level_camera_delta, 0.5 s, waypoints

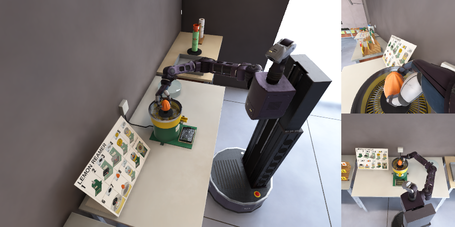R -47 828 883, 30 75 -59, -88 -2 -47, 48, tips 11 8 104, 20 68 106, 6 69 105, -8 36 47, -18 35 43. Base. Camera 1823, -1 72 70, 100 2 0

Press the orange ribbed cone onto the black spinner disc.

R501505500500494500485t503527495i498487498m500487496r500500500l500500500
